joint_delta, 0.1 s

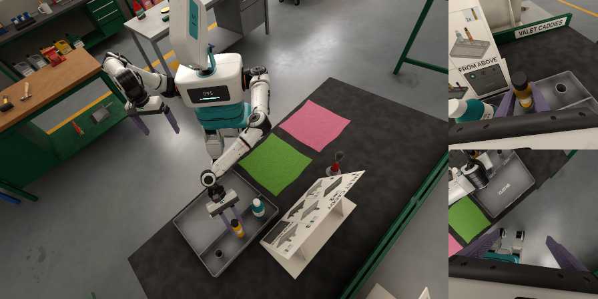R joints 152 22 -124 78 -35 100 -136, 415 -146 411, 0 0 -100, 0 -100 0, 128. L joints 93 5 -109 54 -124 76 -85, 725 153 110, 59 41 -70, 58 -81 0, 36. Torso joints 340. Base. Camera 967 318 1044, -56 -23 -80, -10 97 -21

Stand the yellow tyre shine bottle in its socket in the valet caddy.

R500500500500500500500500 L480495491489490485511492 B500500500
